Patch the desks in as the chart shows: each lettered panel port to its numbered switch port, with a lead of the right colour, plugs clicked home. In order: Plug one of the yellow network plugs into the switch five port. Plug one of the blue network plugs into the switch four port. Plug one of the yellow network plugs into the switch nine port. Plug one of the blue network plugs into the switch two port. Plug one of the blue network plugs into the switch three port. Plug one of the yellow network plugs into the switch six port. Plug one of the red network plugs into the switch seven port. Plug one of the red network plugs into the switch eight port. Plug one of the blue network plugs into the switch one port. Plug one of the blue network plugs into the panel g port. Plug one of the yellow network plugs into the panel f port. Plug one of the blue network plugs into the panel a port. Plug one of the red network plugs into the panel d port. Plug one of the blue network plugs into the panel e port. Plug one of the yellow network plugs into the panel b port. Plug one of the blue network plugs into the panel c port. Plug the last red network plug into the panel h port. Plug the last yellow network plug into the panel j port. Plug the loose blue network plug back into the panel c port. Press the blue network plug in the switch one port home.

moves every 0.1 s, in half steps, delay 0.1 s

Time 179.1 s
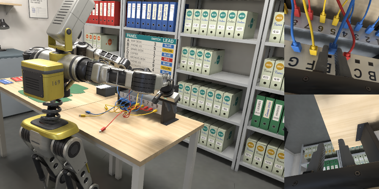C518 R545624561532587538423500564029e502564474 L494620640537582544423500564014e405559632

hold
L507500507
L512500515502500498500
L514502514
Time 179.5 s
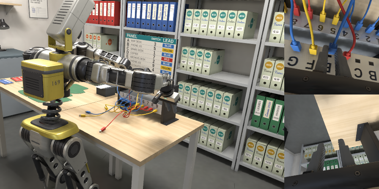C518 R545624561532587538423500564029e502564474 L494620641537582544423500564014e405559632

L514500514
L514498514
L514500516
L515500520
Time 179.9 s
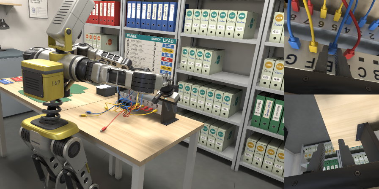C518 R545624561532587538423500564029e502564474 L497620643537581545423500564014e406561631

L517500520
L514500518
hold
L503500506
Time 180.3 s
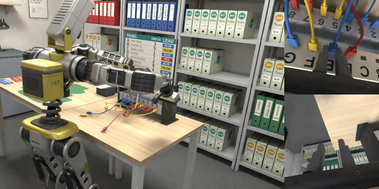C518 R545624561532587538423500564029e502563474 L498620645537582544423500564014e408562630

L498500498
hold
L498500498
hold
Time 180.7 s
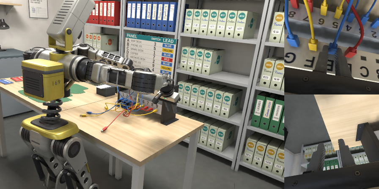C518 R545624561532587538423500564029e502564474 L498620645538581545423500564014e407561631

hold
L498500498500500500511
hold
hold
hold
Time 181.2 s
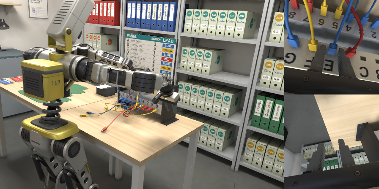C518 R545624561532587538423500564029e502564474 L498620645538581545423500564025e407561631

L495490495
L490474487
L476462483500494502503e487464506
L456458484498484502500e481458510
